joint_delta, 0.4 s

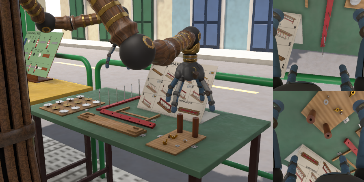R joints 87 37 -95 102 38 -97 -76, 546 -435 142, 0 0 -100, 0 100 0, 195, tips 0 -110 179, 109 0 179, 0 109 179, -109 0 179. L joints 32 49 -73 85 47 -95 4, 737 120 237, 5 -4 -100, -77 63 -7, 195, tips 0 110 179, 110 0 179, 0 -110 179, -110 0 179. Torso joints 616. Base. Camera -557 -1135 520, 72 65 -24, 67 -74 -2

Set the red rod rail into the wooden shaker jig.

Rt500500500m500500500 L525522452495534504462500 B500500500
